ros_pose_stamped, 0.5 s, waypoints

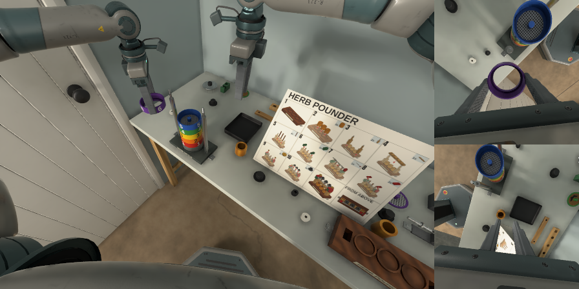R 614 3 283, 1 1 -100, 96 -29 1, 31. L 615 325 205, 1 1 -100, -93 -37 -1, 88. Base. Head 8 52. Camera 131 13 623, 61 9 -79, 14 -99 0
right_pose: {position: {x: 0.6137, y: 0.0033, z: 0.2827}, orientation: {x: 0.804, y: 0.594, z: 0.005, w: 0.000}}
right_gripper: {position: 0.0310}
left_pose: {position: {x: 0.6149, y: 0.3246, z: 0.2046}, orientation: {x: -0.827, y: 0.562, z: -0.003, w: 0.005}}
left_gripper: {position: 0.0881}
base: {forward: 0.0000, left: 0.0000, turn_left: 0.000}
head: {pan: 0.141, tilt: 0.908}

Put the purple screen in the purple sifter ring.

right_pose: {position: {x: 0.6335, y: -0.1353, z: 0.3027}, orientation: {x: 0.837, y: 0.547, z: 0.002, w: 0.002}}
left_pose: {position: {x: 0.5384, y: 0.2228, z: 0.2546}, orientation: {x: -0.826, y: 0.564, z: -0.001, w: -0.002}}
left_gripper: {position: 0.0832}
